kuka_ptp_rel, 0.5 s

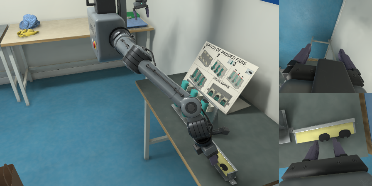R joints 39 107 -82 59 -31 44 -109, 220 -863 52, 42 -1 -91, -3 -100 0, 46. L joints 4 126 14 118 -73 41 -138, 381 398 300, 13 -13 -98, 99 2 12, 94. Torso joints 307. Base. Camera -271 -1353 788, 28 78 -55, 94 -34 0

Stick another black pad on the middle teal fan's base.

R: PTP_REL {A1 -0.31, A2 -0.12, A3 0.30, A4 -0.22, A5 -0.17, A6 0.17, A7 -0.11}
R: GRIP(27.9)
